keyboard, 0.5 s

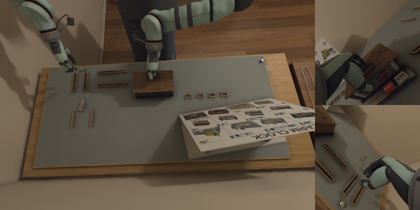R -381 544 327, 0 100 1, 14 1 -99, 16, tips 13 25 105, 18 54 105, 3 54 105. L -54 600 301, -6 99 -15, -4 14 99, 19, tips 13 -18 91, 14 -60 92, 6 -38 52. Base. Camera 682, -5 96 26, 100 5 0

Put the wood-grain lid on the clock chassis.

L> f2 thumb 1 8 3 index -1 -9 3
